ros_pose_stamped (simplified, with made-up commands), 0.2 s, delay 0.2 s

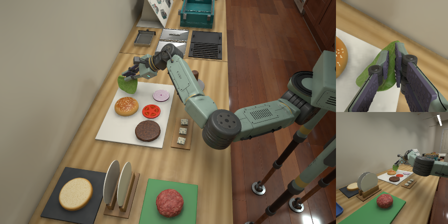R 916 79 93, 80 17 -58, 47 -78 42, 9. Base. Camera 422 703 729, 29 -60 -75, -91 -42 -1
pose: {position: {x: 0.9162, y: 0.0794, z: 0.0927}, orientation: {x: 0.826, y: 0.325, z: 0.454, w: 0.076}}
gripper: {position: 0.0092}
base: {forward: 0.0000, left: 0.0000, turn_left: 0.000}

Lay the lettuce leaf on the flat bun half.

pose: {position: {x: 0.9122, y: 0.0962, z: 0.1314}, orientation: {x: 0.827, y: 0.324, z: 0.453, w: 0.076}}
gripper: {position: 0.0090}
